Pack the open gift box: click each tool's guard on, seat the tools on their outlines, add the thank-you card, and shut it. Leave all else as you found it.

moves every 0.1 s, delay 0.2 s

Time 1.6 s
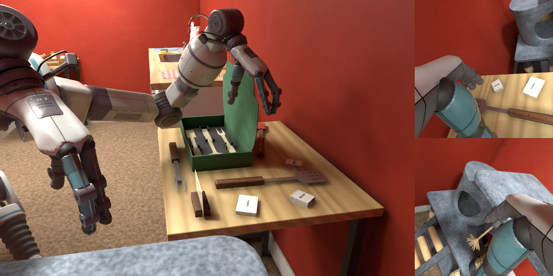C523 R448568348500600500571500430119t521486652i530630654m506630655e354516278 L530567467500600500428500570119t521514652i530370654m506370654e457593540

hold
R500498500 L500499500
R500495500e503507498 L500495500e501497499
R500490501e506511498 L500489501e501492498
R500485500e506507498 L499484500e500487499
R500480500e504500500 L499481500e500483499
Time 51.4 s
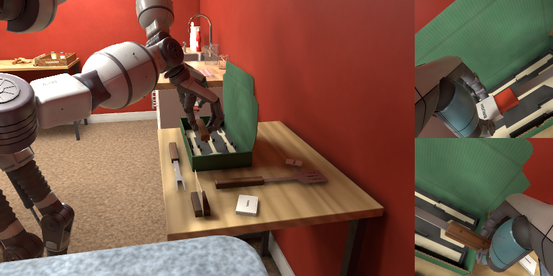C523 R494588479493600503599506511023t519542652i529583654m506585654e405545380 L485588543501600501401501488038t520477653i529419655m505418654e430450613

hold
Rt508526491
L500498497
L500498500
L499499504e496497504
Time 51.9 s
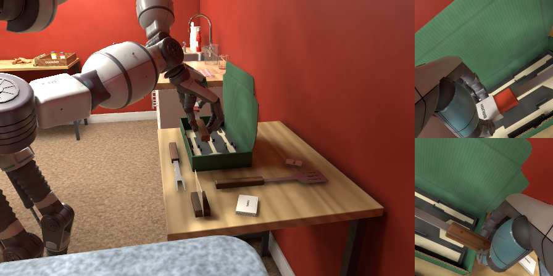C523 R494588479493600503599506510023t519541652i529583654m506585654e405545380 L485588543501600501401501487038t520477653i529419655m505418654e430450612

L499499508
L499499509
L499501507
hold
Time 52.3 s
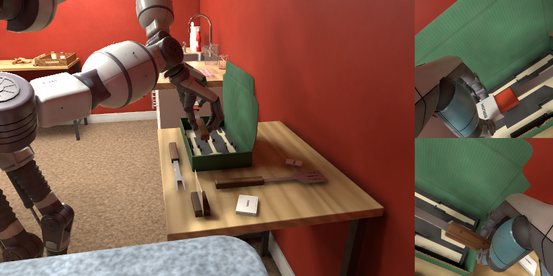C523 R493588480493600504599506511023t521541653i530583654m506585654e405544380 L485587546501600501401501488038t521477653i530419655m505419654e428449614

R501499498500501500500
hold
hold
L500500500t502473494i499515496m501509496
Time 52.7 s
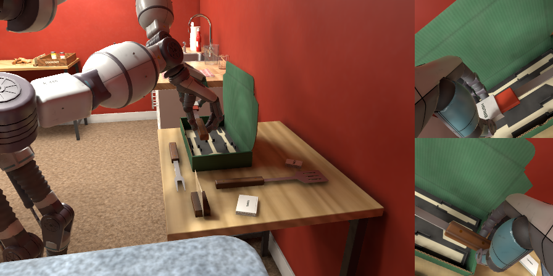C523 R493588480493600504599507511023t521541653i530583654m506585654e405545381 L485588546501600501401501488038t522477653i530419655m505419654e428449615

L500500499t501491499i500505499m500503499
Lt500501500i501500500m500499500
Rt507527490 Li500499500
Lm500499500
L500498500t499500500i500499500m500499500
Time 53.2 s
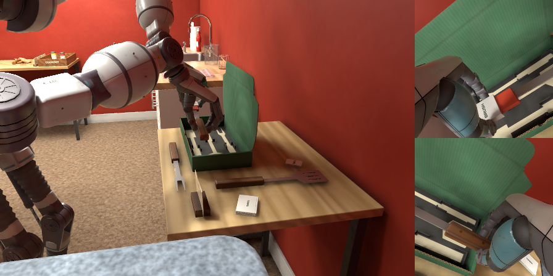C523 R493588480493600504599507511023t521541653i530583654m506585654e405545380 L485588546501600501401501488041t522479654i530417655m505417654e428449615

L500491500t500502500i500498500m500497500
L499484502t500505499i500492499m500491499
L498478509t500506500i500485499m500488500
L497477518t500504500i500488499e477482515
